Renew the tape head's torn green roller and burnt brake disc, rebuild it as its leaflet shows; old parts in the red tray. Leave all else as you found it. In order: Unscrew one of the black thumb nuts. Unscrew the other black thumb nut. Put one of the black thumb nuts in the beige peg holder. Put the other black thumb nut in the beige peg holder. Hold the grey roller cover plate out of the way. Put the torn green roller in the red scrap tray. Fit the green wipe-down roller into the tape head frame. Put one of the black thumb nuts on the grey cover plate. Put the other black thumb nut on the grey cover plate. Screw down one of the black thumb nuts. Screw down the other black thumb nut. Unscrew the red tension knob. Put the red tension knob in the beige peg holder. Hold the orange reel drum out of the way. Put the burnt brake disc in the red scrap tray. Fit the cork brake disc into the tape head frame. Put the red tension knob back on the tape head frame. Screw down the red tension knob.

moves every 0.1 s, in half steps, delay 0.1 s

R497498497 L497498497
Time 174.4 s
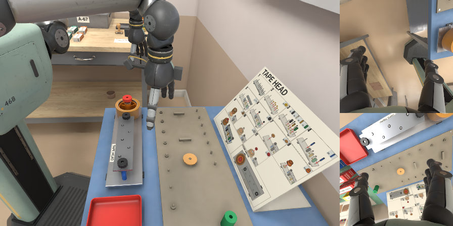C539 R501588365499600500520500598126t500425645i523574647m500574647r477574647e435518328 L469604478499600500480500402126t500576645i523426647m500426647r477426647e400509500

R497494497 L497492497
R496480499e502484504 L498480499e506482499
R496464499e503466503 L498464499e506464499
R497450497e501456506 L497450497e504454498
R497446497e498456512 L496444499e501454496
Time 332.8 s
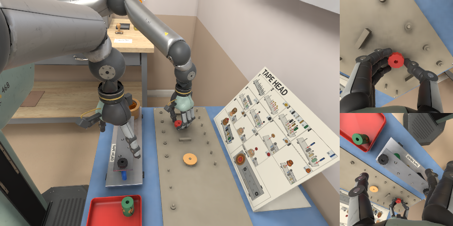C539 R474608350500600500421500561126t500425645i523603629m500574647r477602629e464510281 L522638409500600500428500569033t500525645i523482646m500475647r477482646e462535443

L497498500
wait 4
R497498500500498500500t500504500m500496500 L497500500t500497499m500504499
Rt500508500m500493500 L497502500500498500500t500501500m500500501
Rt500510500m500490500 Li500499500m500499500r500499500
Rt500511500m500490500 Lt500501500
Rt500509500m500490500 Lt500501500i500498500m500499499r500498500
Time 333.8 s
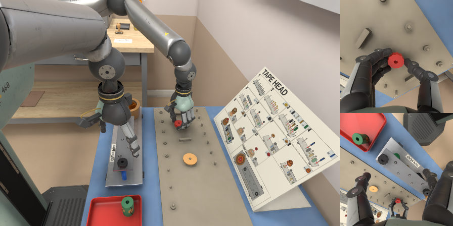C539 R474608350500600500420500560117t500432645i523603629m500567647r477602629e464510281 L522638409500600500427500568035t500526645i523482646m500474647r477482646e462535443

Rt500507500m500489500 L497498500t500502500i500497500m500498500r500497500
Rt500506500m500489500 L497488500t500506500i500493500m500494500r500493500
Rt500506499m500489499 L496472502500504500500t500507500i500489500m500494500r500490501
Rt500507499m500489498 L490454502500522500500t500505500m500496500
Rt500507499m500489494 L481442505500544500500t500502500m500500499
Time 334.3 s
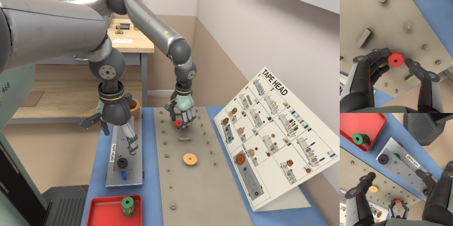C539 R474608350500600500420500560090t500443646i523603629m500550647r477602629e464510281 L522636409500600500428500569044t500530645i523476646m500469647r477475646e462534443

Rt500508500m500489490 L454440509500570500500m500502500
Rt500508499m500489487 L429442514500588497500e465440549
Rt500509496m500496493 L415448516500598497500m500501500r500499500e459444557
Rt500509493m500496493 L411456518500598500500e456446547
Rt500509490 L410462519502598501500
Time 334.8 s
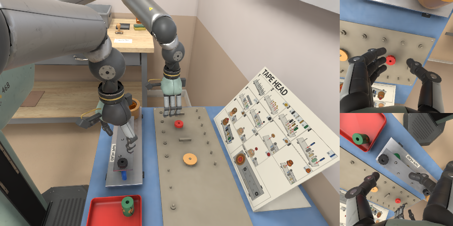C539 R474608350500600500420500560063t500453644i523603629m500533634r477602629e464510281 L508621411501600500487500599045t500532645i523470646m500469647r477470647e453518454

Rt500507492m500498497 L407464520502600501500e454464550
Rt500504494 L408466518502598501500e456474551
Rt500503495 L405470518502598501500e451468545
Rt500502496 L405476518503598500500e450466536
Rt500502497 L406486517502596501500e452472533
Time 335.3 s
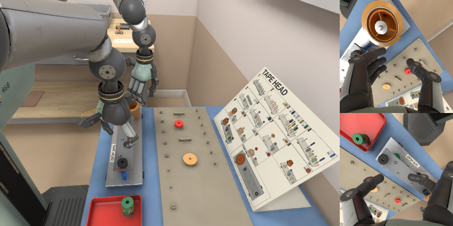C539 R474608350500600500420500560050t500464633i523603629m500531631r477602629e464510281 L484612416501600500571499570045t500532645i523469646m500470647r477470647e440507468

Rt500501502i500499501m500495499r500499501 L427504513502578501500e474494528
Rt500499501m500500501r500501500 L454520509500558500500e497522526
Rt500501499m500501500 L479518504499532502500e506524518
Le506512505
hold
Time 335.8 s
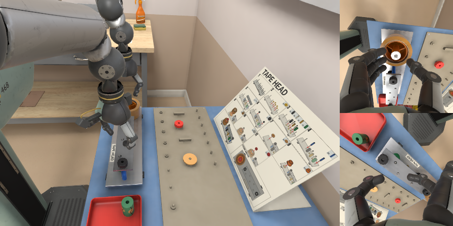C539 R474608350500600500420500560047t500466631i523602630m500530631r477603629e464510281 L468614419500600500599500514045t500532645i523469646m500470647r477470647e433507476

Ri500500499
hold
Ri500501499
Ri500504496 Lt500492500i500509502m500507500r500510501
Ri500504496 Li500508502r500509502
